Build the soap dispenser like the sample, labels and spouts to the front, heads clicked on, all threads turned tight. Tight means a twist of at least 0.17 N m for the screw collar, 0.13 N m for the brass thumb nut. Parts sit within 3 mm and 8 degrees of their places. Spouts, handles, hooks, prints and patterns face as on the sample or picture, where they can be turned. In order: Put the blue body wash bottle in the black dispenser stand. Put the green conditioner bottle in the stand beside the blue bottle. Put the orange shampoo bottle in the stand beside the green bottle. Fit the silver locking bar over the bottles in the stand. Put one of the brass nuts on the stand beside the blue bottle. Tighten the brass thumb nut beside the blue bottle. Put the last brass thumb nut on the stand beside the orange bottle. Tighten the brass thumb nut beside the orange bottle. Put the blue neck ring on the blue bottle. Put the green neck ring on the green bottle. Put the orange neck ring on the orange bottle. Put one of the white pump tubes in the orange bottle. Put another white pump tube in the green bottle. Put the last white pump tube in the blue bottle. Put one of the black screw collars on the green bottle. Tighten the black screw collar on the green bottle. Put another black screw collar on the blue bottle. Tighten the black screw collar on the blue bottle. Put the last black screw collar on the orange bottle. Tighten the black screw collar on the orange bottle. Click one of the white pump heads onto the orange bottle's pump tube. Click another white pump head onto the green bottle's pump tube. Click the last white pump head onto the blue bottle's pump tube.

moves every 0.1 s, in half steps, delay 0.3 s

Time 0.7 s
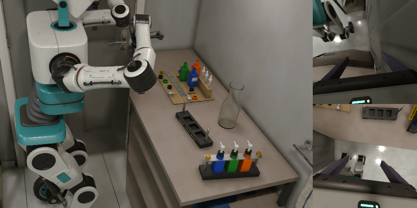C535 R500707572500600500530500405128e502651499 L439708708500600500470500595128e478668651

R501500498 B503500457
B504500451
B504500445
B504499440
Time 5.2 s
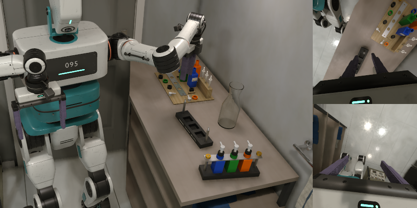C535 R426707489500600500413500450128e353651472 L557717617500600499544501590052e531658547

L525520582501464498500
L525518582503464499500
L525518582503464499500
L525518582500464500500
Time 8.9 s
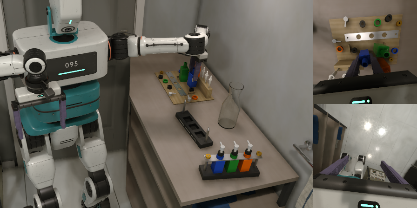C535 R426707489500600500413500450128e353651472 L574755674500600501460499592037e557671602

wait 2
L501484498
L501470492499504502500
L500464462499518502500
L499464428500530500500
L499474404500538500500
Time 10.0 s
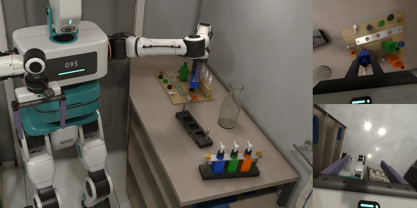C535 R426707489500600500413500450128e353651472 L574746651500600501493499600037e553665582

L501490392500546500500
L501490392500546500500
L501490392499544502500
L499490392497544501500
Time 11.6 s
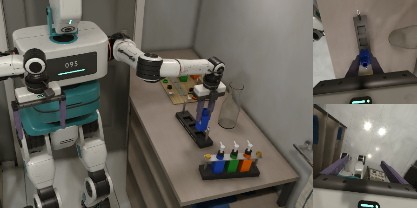C535 R426707489500600500413500450128e353651472 L575745568500600501591500542037e511663532

L499502502
hold
hold
hold
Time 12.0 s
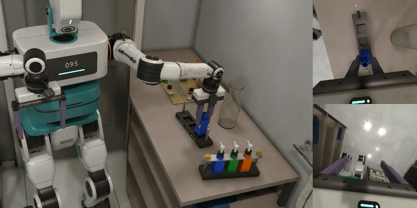C535 R426707489500600500413500450128e353651472 L575748569500600500591500542037e511664532

L500508500
L500516500e504502501
L502522501
L502524501
L500522500
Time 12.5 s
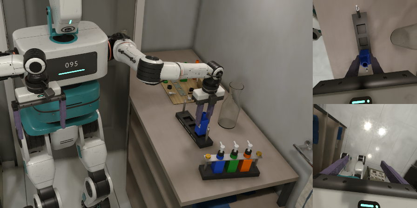C535 R426707489500600500413500450128e353651472 L575749569500600500591500542037e511665532

L499518502
L499510502
hold
hold
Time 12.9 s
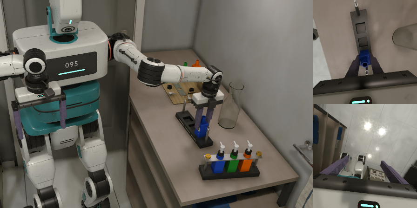C535 R426707489500600500413500450128e353651472 L575754568500600500591500541037e512667532

L500502500502500501510
hold
hold
hold
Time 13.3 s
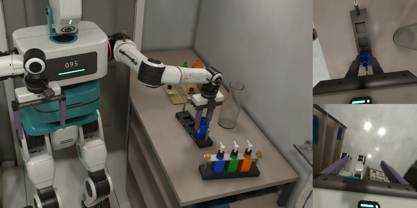C535 R426707489500600500413500450128e353651472 L575755568500600500591500541037e512667532

L500492500
L500476500
L500452500
L499426502500502500500
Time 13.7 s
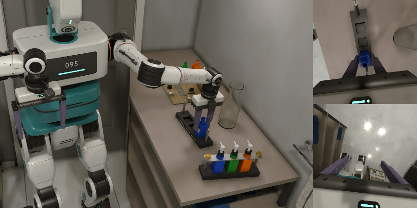C535 R426707489500600500413500450128e353651472 L575754569500600500591500542047e512667532

L497424522500510500505
L493442559500526500500
L491466588499538502500e532458530
L491484602499544502500
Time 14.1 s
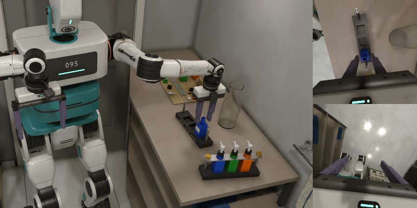C535 R426707489500600500413500450128e353651472 L575740571500600500592500538047e511660533

L490492604500546500500
L490494604501546498500
L489494606502546501500
L489494606502546501500
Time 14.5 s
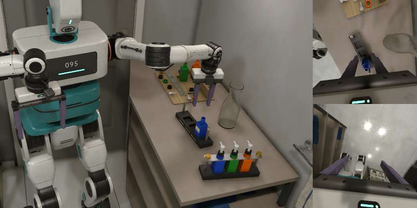C535 R426707489500600500413500450128e353651472 L572735595500600499600500503052e520652541

L490494604500548500500e546466569
L489494606501548498500e544466576
L489494606503546499500e541474577
L490494604502546501500
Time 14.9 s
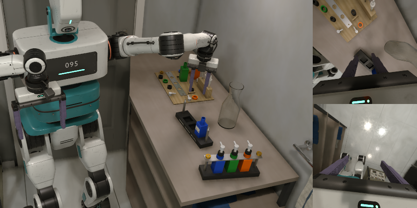C535 R426708489500600500413500450128e353652472 L570734615500600499596500472052e531645555

L490494604502546501500
L489494606503546499500
L489492606501546498500
L490492604500546500500
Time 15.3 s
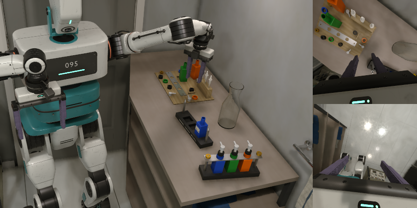C535 R426707489500600500413500450128e353652472 L567732642499600500578500437052e540640574

L490494604502546501500
L490494604503546499500
L490498604501546498500
L491502602501546498500
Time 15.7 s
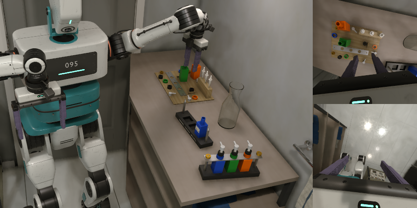C535 R426707489500600500413500450128e353652472 L564731666499600500551500414052e544638595

L494514580503536499500
L496532543502520501500
L499534516
L501524504
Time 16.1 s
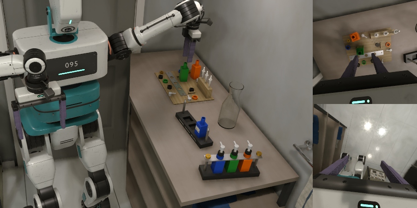C535 R426707489500600500413500450128e353652472 L563732684500600499524499403052e545641615

L500512500
L500506500
hold
hold
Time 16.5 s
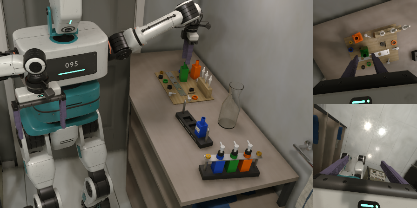C535 R426707489500600500413500450128e353651472 L562738686500600500521500402052e546643618

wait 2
L500508500
L502522501
L502538501
L502550501501498498500
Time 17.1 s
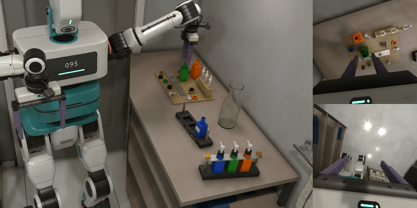C535 R426707489500600500413500450128e353651472 L562739686500600500522500402052e546644618

L502552501
L500548500
L502538501
L500526500
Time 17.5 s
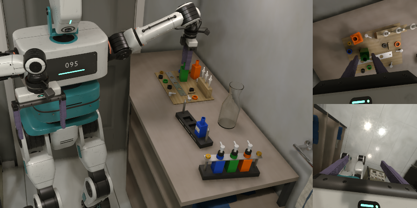C535 R426707489500600500413500450128e353651472 L563749686500600500523500403052e547647621

L501512498
L500504500
hold
L500500500500500500483
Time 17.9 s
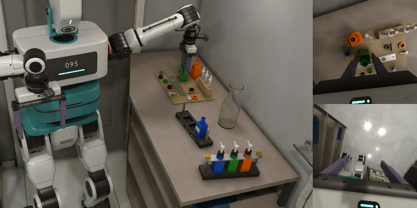C535 R426707489500600500413500450128e353651472 L563755686500600500522500403052e548650622

hold
hold
hold
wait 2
L500500500500500500496
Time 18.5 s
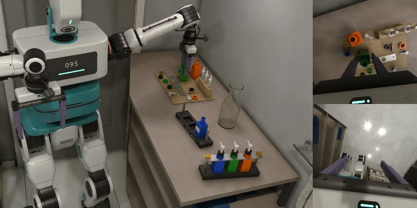C535 R426707489500600500413500450128e353651472 L563755686500600500522500403037e548650622

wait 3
L500486500
L502472494500496500500
L512464472500486500500
L520464446500474500500
L526472422499462502500
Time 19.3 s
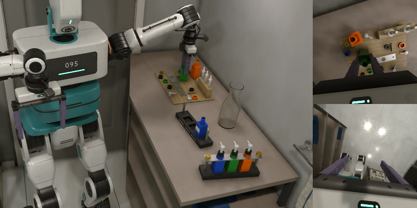C535 R426707489500600500413500450128e353651472 L563752686501600500524500403037e547648621

L529484408499454502500
L527492401498452499500
L526492399498452499500
L521490400497452501500
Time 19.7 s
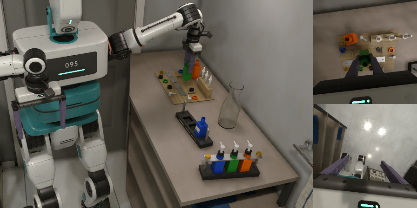C535 R426707489500600500413500450128e353651472 L569746670500600501549501413037e547643606

L517490400497450501500
L515490400498450499500
L511490398500450500500
L505490398500450500500
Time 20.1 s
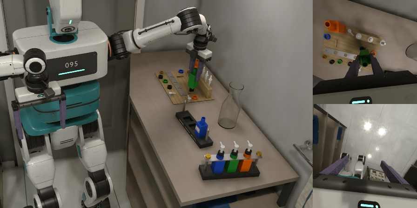C535 R426707489500600500413500450128e353651472 L574744647500600500578500437037e545641587

L501490397497450501500
L499490398497450501500
L494490399500452500500
L490492399500452500500e444508428
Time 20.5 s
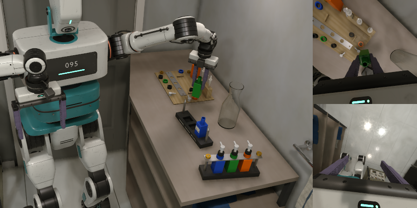C535 R426707489500600500413500450128e353651472 L575742625500600501596500471037e538643567

L487490401497450501500
L483490401497450501500
L480494403498452499500
L481506413500458500500
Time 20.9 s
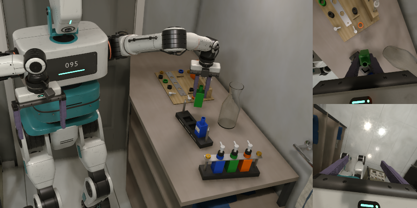C535 R426708489500600500413500450128e353652472 L574740605500600501600500503037e526645550

L483520431499468502500
L490530461497482501500
L496532488498492499500
L500526500
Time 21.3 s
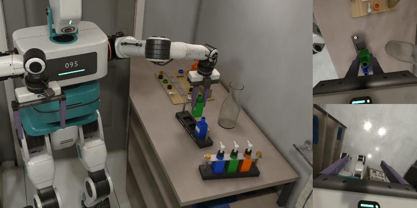C535 R426707489500600500413500450128e353652472 L570740585500600501593499536037e513651538

L502518501
L502508501
hold
hold
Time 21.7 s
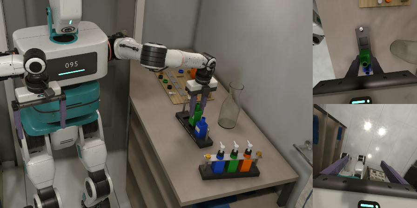C535 R426707489500600500413500450128e353652473 L569747581500600500591500542037e514654537

hold
hold
L500508500
L500518500
L500524500
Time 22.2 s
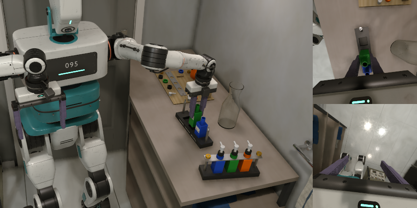C535 R426707489500600500413500450128e353652473 L569747581500600500591500542037e514654537

L500524500
L500522500
L500520500
hold
